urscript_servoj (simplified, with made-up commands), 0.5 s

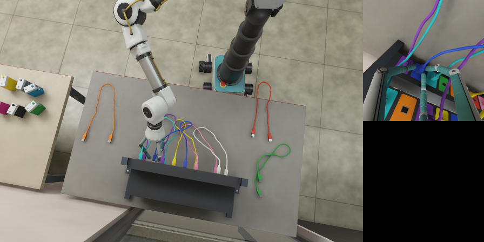R joints 37 65 -65 95 34 -39 -34, 665 -456 86, 62 -3 -79, 10 99 5, 22, tips 0 -30 199, 13 4 199, -7 4 198. Torso joints 543. Base. Camera 712 -332 1218, -20 -1 -98, -3 100 0
servoj([0.6500, 1.1268, -1.1366, 1.6527, 0.6003, -0.6841, -0.5910])
rq_move(223)
set_thumb([0.000, -0.030, 0.199])
set_index([0.013, 0.004, 0.199])
set_middle([-0.007, 0.004, 0.198])
set_torso([0.543])
set_base([0.000, 0.000, 0.0000])

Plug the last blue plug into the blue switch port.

servoj([0.6522, 1.1264, -1.1378, 1.6507, 0.6053, -0.6835, -0.5963])
rq_move(230)
set_thumb([0.000, -0.031, 0.199])
set_index([0.004, -0.001, 0.196])
set_middle([-0.008, 0.005, 0.199])
set_base([0.000, 0.000, 0.0003])
